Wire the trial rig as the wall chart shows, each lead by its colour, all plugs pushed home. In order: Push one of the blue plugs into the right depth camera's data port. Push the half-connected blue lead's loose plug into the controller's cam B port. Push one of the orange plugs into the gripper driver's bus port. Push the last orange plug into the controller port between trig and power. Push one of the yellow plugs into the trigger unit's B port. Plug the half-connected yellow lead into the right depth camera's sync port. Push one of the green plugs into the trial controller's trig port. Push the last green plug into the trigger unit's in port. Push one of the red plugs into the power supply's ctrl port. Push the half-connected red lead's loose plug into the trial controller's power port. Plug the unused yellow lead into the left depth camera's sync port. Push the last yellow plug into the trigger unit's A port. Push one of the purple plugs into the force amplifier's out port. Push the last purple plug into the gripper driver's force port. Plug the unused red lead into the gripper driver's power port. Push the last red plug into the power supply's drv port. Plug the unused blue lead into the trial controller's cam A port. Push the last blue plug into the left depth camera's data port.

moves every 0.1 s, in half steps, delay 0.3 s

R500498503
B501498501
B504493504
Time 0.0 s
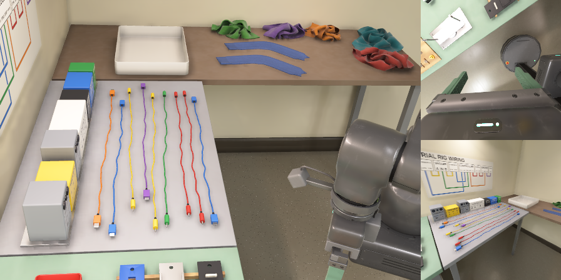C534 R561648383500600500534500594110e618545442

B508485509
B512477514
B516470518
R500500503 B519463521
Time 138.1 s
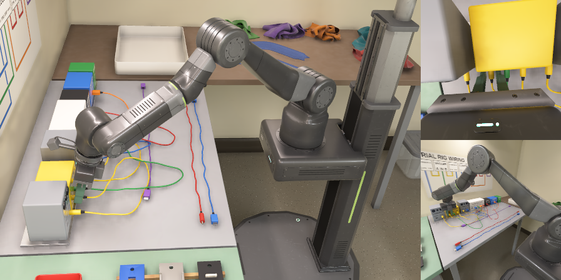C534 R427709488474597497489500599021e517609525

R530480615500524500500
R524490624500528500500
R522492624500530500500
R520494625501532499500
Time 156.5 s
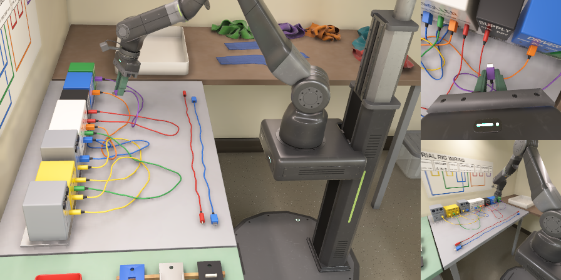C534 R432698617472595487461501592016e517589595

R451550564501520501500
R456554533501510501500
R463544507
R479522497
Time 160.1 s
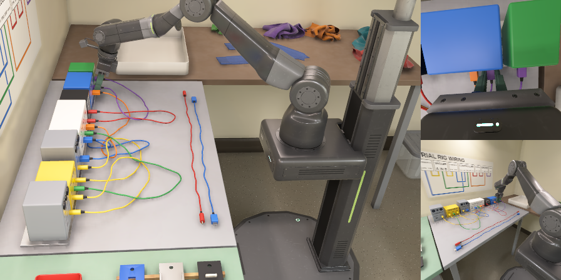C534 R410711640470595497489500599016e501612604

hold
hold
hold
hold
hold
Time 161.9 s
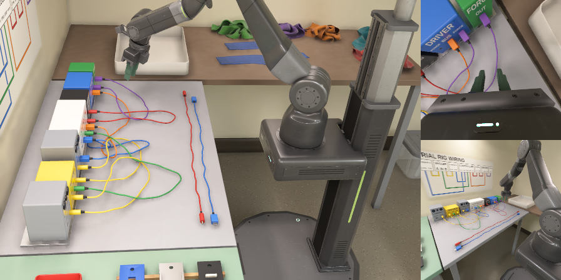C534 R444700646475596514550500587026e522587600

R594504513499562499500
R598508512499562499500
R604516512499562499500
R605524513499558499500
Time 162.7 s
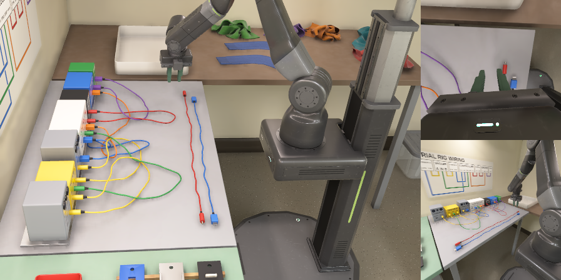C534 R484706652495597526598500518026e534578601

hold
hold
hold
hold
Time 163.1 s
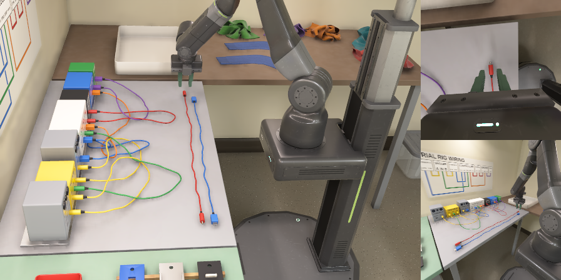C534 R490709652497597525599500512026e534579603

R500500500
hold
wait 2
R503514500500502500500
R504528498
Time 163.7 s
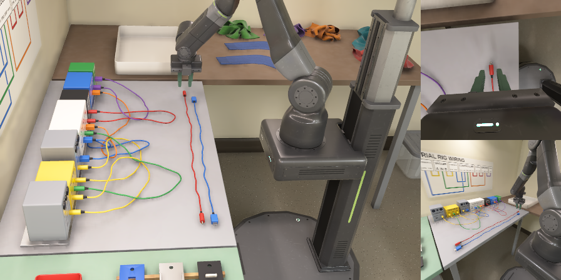C534 R490709653497597525599500512026e534579603

R504536498
R501534499
R501528499
R501520499501500501473
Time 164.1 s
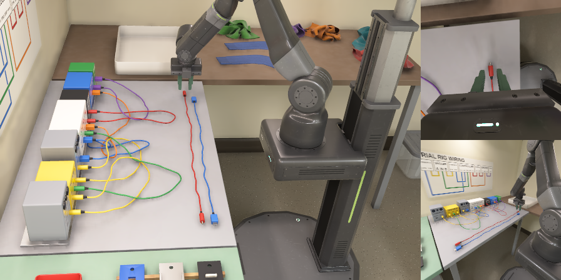C534 R490715653498597525599500511026e530582605

hold
hold
hold
hold
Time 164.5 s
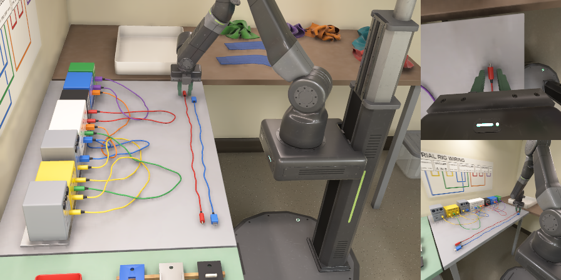C534 R490719653497597526599500511026e527584606

R501500499
hold
hold
R489472498500496500500
R472446495500488500500
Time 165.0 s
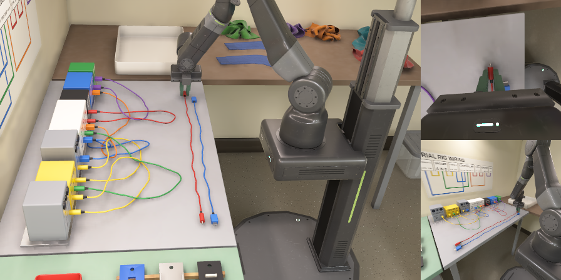C534 R490719653497597526599500511011e527584606

R444438489500472500500
R420446483500456500500
R409456481500446500500
R410466482500444500500
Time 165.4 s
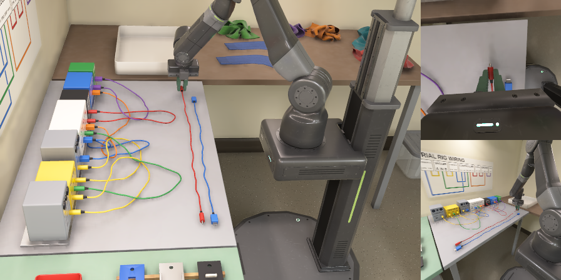C534 R484711652494597525598500521011e530581603

R414474481500444500500
R419478479501444501500
R421482476501444501500
R424482473500444500500
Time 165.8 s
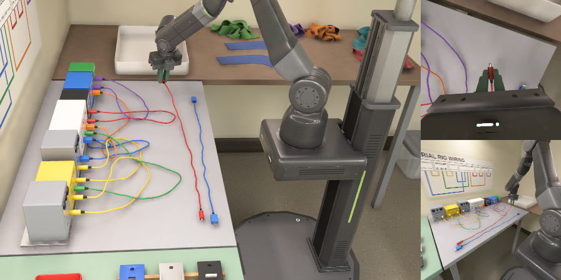C534 R464703648485597521581500558011e528582600

R424484470499444501500
R425486466499444501500
R428488457500444500500
R430490446501444501500
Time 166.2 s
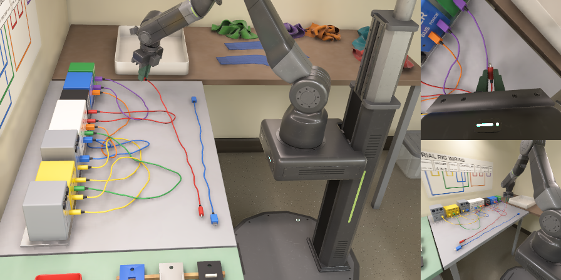C534 R447700642478597514551500586011e523586599

R434496430500444503500
R438508423499446501500
R444532440499458501500
R449556467500474500500
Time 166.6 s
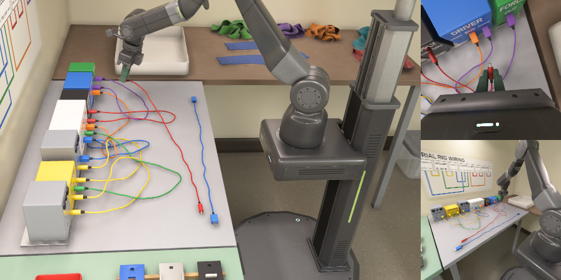C534 R431699631474596504511499599011e517590596

R457556485500488500500
R466540493
R481518496
hold
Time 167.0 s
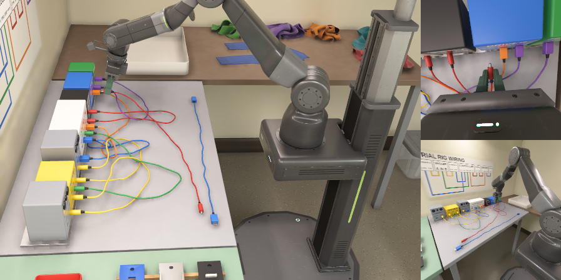C534 R420708622474597497489500599011e507600594

hold
hold
hold
R499498499
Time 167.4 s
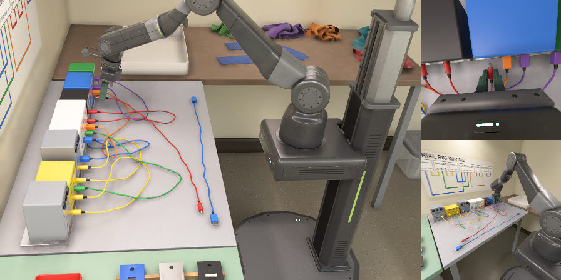C534 R417711622473596497489500599011e505603594

R493498499
R490500496
R490500496
R489496498
R490496499
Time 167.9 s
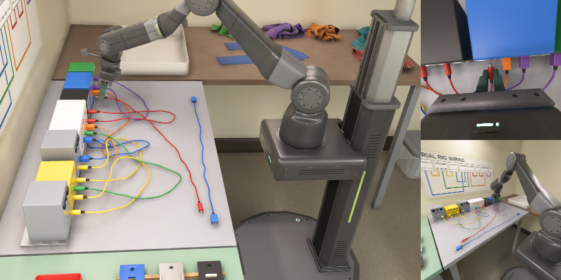C534 R416711622474596497489500599011e504604594

R491498497
R490498499
R487498499
R484498499500500503500
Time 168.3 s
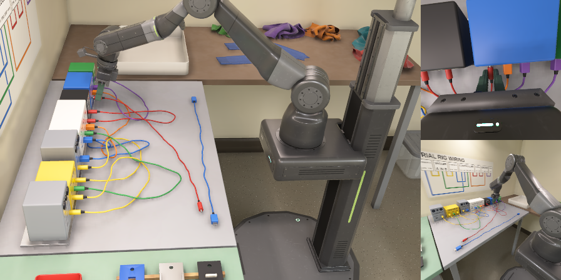C534 R414711621474597497489500599011e503606594

R483498498
R482498499
R490498499
R497498500
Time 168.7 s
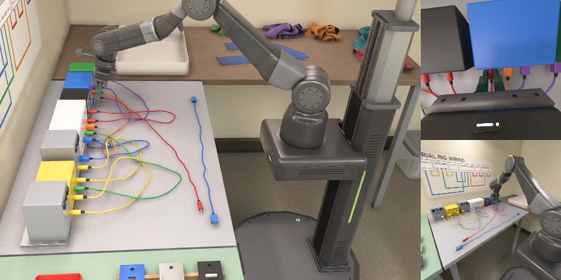C534 R412711621475597497489500599011e502608594

R500498500
hold
R500498500
hold
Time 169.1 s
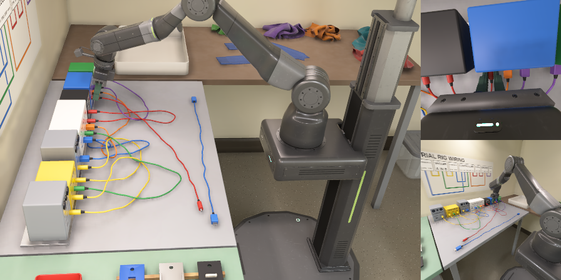C534 R412711621474597497489500599011e502607594

hold
R501498499500500500500
hold
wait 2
R503498500500500500510
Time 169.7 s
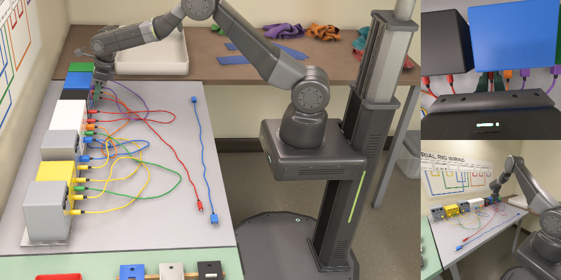C534 R412711621474597497489500599011e502607594

hold
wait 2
R501498499
hold
hold
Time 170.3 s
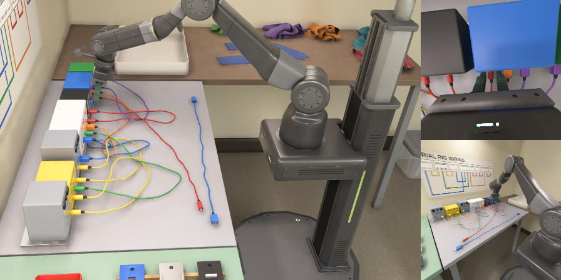C534 R412711621474597497489500599021e502607594

R501484499500500503500
R504468496500500503503
R528456479501496501500
R555456455500490500500
R574464432500480500500
R579478418500474500500
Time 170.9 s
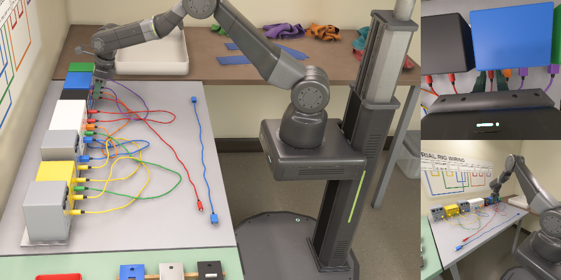C534 R413707621473596497489500599021e505603592

R579490406501470499500
R578494404501468499500
R577496402499464499500
R577496402499462499500
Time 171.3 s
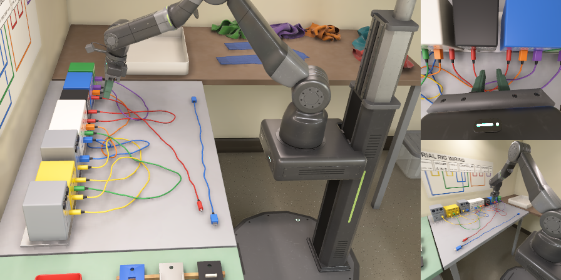C534 R428701606474596493474500596024e516589585

R574496402499460499500
R573496401500458500500
R573498401500458500500
R574500400499458499500
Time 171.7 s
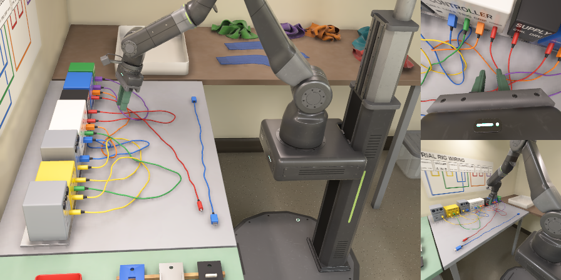C534 R444700585477596487449500586024e526580576

R574500400499456499500
R571500400500456500500
R571500400501458499500
R573500401500458497500
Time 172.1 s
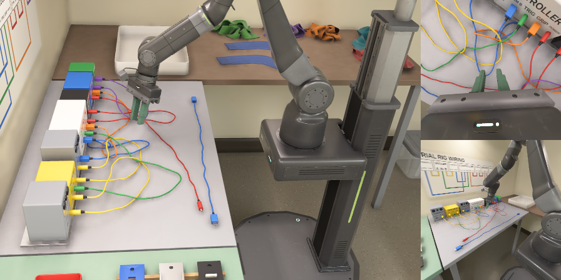C534 R459700563482596480425500566024e535575568

R573502401499458499500
R573504401499458499500
R573506401499460499500
R571506403499464499500
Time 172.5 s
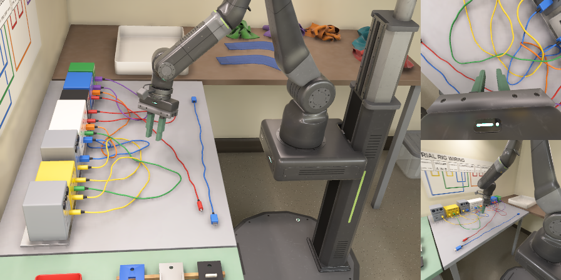C534 R475701542490597476408500539024e542573560

R570508401500466500500
R569512403500468500500
R569516405499470499500
R566520411499474499500
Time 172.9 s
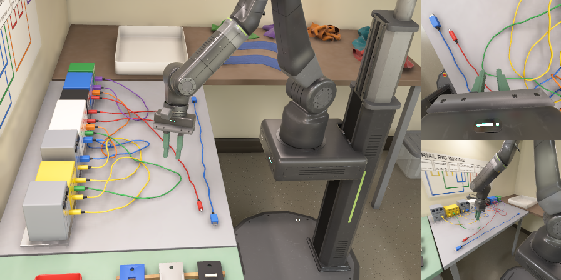C534 R490702521497597475401500511024e548572550

R557526424497484500500
R543528442497494500500
R524518468
hold
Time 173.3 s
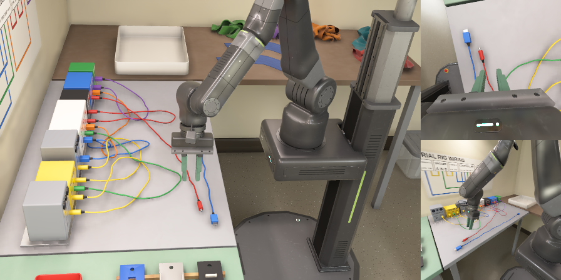C534 R504706501502597475400500490024e552574540

R501498501500500500500
R500498503
hold
hold
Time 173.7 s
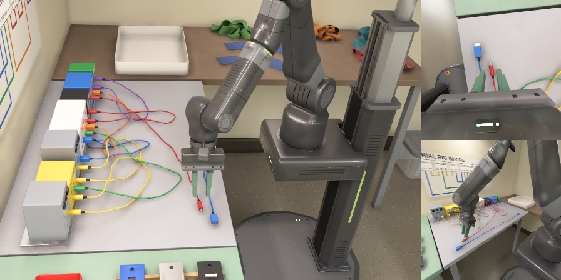C534 R508709494503597474401500489024e552576536

hold
R502498504
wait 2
R500500503
hold
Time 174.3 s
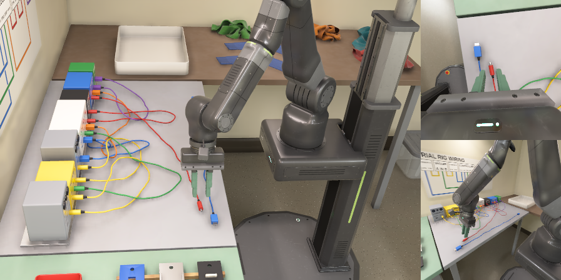C534 R508709495503597474401500489024e552575536

hold
R500514503500488500500
R499528501500480500500
R499536501499486499500
R499534501
R500528503
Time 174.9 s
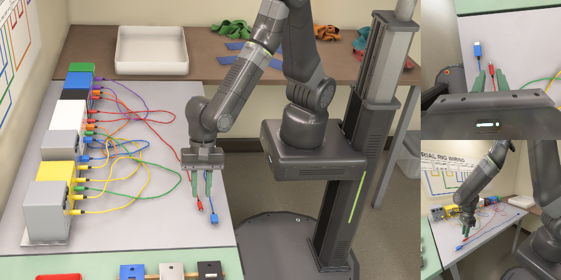C534 R508712495504597475401500483024e549578535

R501520501501500501475
hold
R501502501
hold
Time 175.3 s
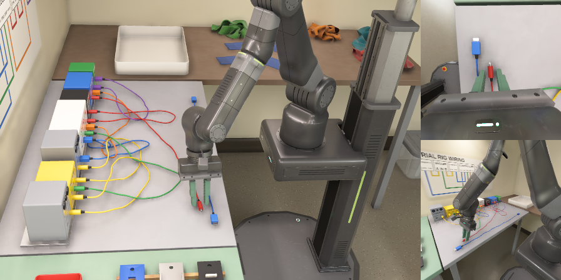C534 R508719495506597475402500480024e546581531

hold
hold
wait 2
R493468513499502501500
R483440525499508501500
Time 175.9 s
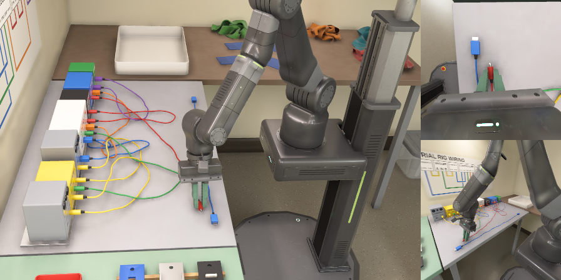C534 R508720495505597475402500480011e545581531

R462430550499518499500
R443440570500526500500
R428452583500532500500
R425464589500538500500
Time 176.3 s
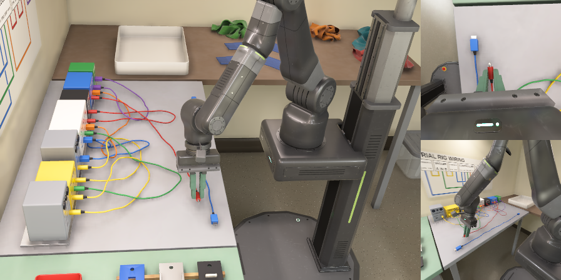C534 R504710500504596474401500486011e548576539

R423476592500542500500
R423482595501542501500
R423486598501544501500
R424488599500548500500
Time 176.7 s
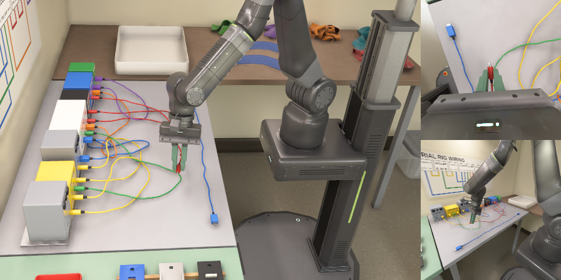C534 R487702519497596473401500513011e546573551

R427490599500548500500
R426492600501548501500
R426494600501550501500
R426496600501550501500
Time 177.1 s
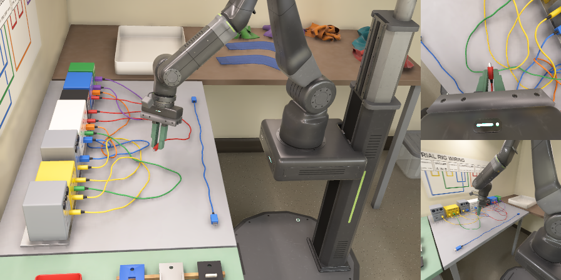C534 R471699540489596476411501545011e540574560

R429496600501550501500
R430496602501548501500
R432498603501546501500
R433500604501546501500
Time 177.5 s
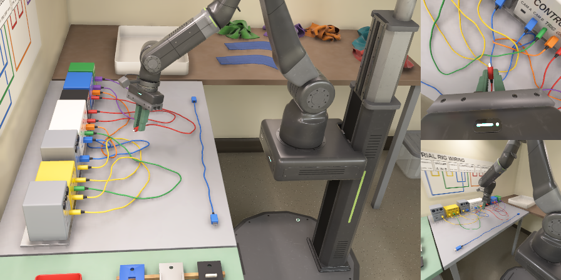C534 R455698561481596482433500575011e533577568

R434500603500544500500
R436502604500540500500
R437506606501536501500
R439512601500534503500
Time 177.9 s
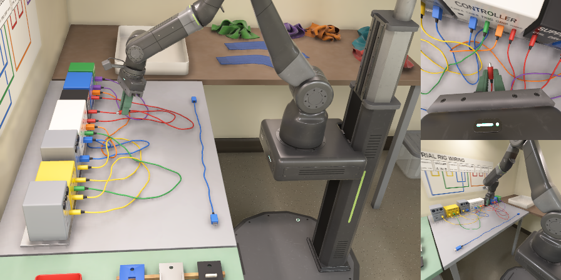C534 R440698583476596489462501593011e524582576

R445532583501526501500
R450552557501516501500
R457554526501508501500
R465542508
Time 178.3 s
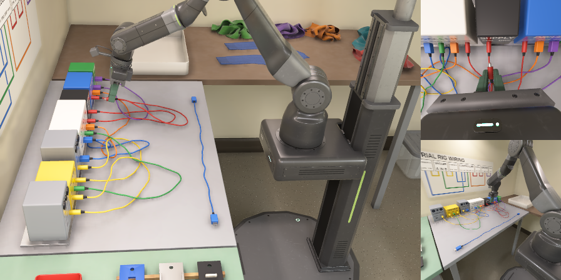C534 R427702605474596496485501599011e514591585

R480520498
R494506497
hold
hold
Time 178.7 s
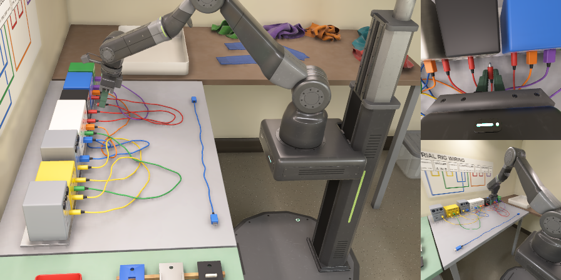C534 R419711608474596497489500599011e506600587

hold
hold
R503498497
R504498496
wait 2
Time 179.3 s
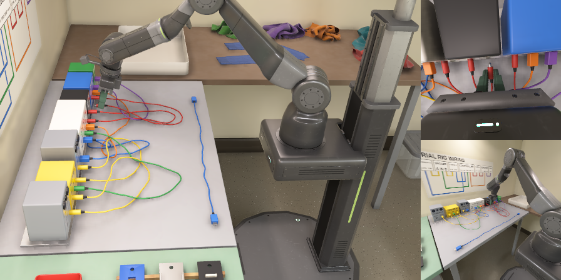C534 R419711608473596497489500599011e506600586

hold
R499496499
R494496497
R491498497
R490500499
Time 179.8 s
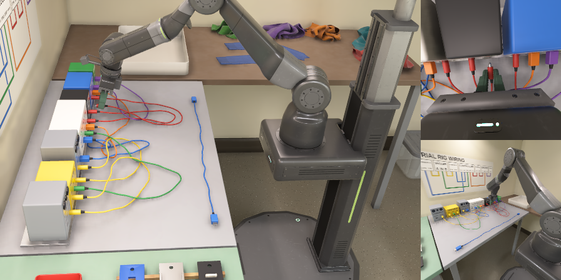C534 R419711608473596497489500599011e506600586

R490498499
R491498497
R491498497
R489498498
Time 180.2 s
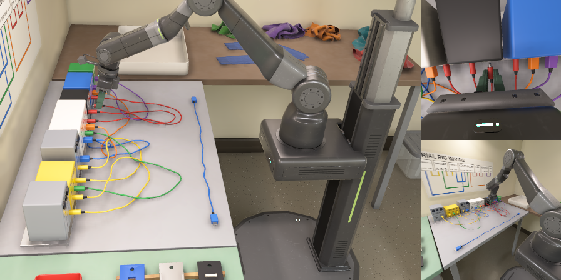C534 R417711607473596497489500599011e505601586

R489498498
R486498498
R484498496
R481498496
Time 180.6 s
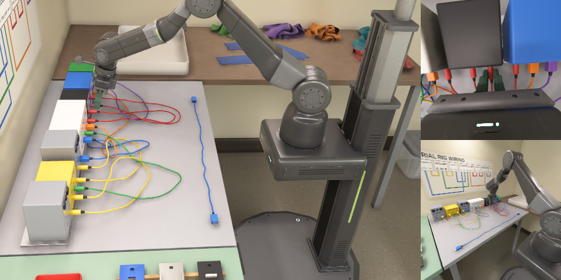C534 R415711607474597497489500599011e504603586

hold
R496498499
R500498500
hold
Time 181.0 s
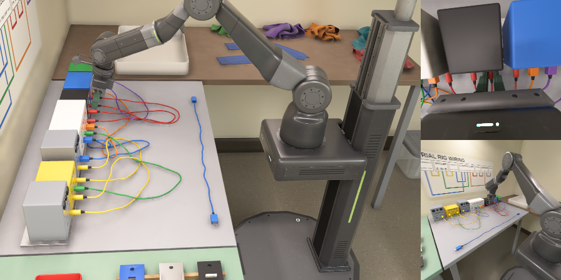C534 R414711607475597497489500599011e503604586

hold
R503498500500500500500
hold
hold
hold
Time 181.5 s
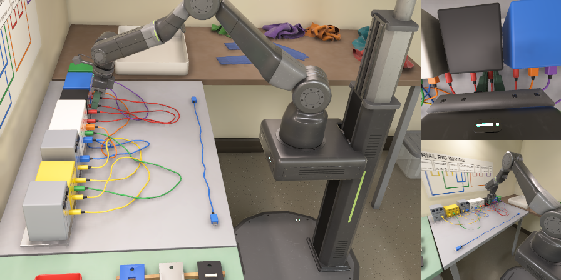C534 R414711607474597497489500599011e503604586

R501498499500500500511
hold
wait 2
R503498500
hold
